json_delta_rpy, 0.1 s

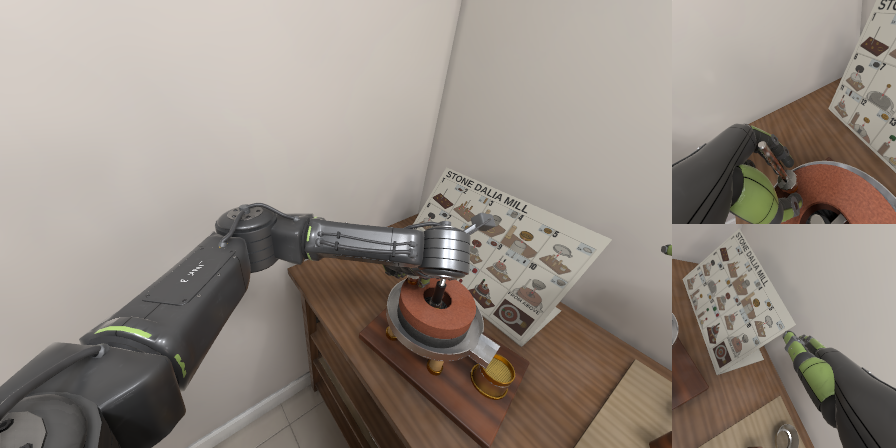R 514 -280 327, -1 0 -100, 100 9 -1, 30, tips 56 104 74, 27 144 96, 4 154 102, -18 145 97, -40 123 85. L 551 87 181, 27 -17 -95, -56 -83 -1, 30, tips 15 -24 124, 24 -69 126, 6 -69 125, -10 -41 66, -22 -39 59. Base. Head 28 36. Camera 102 40 620, 72 38 -58, 47 -89 0

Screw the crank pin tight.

{"right": {"position": {"x": 0.1, "y": -0.5, "z": -0.2}}, "left": {"position": {"x": 0.0, "y": -0.6, "z": 0.0}, "rotation": {"roll": -0.1, "pitch": -0.1, "yaw": -0.1}, "grip": 0.17, "thumb": {"thumb_x": -0.1, "thumb_y": -4.5, "thumb_z": 0.0}, "index": {"index_x": 0.0, "index_y": 2.0, "index_z": 0.0}, "middle": {"middle_x": 0.0, "middle_y": 2.0, "middle_z": 0.0}}}
